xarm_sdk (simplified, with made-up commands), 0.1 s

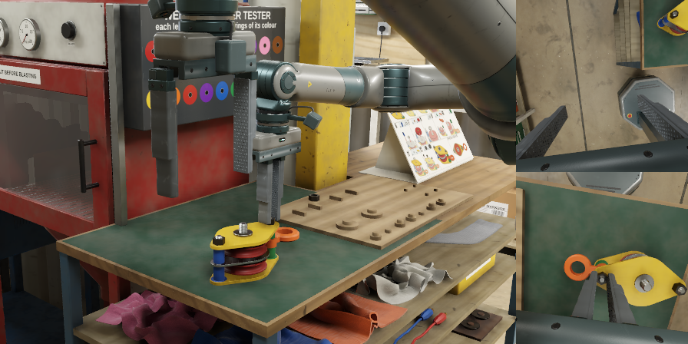R 588 23 90, 1 1 -100, 6 100 1, 18. L 409 419 282, 0 0 -100, 0 -100 0, 128. Base. Camera -68 985 474, 56 -79 -25, -81 -58 2
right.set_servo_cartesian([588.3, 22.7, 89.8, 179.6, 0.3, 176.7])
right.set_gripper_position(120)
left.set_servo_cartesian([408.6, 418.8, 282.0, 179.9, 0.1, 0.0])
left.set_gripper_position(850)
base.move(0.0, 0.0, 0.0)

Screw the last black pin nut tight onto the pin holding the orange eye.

right.set_servo_cartesian([587.4, 21.9, 88.9, 180.0, -0.3, 142.2])
right.set_gripper_position(60)
left.set_servo_cartesian([408.5, 418.6, 282.2, 180.0, 0.0, 0.0])
base.move(0.0, -0.1, 0.0)
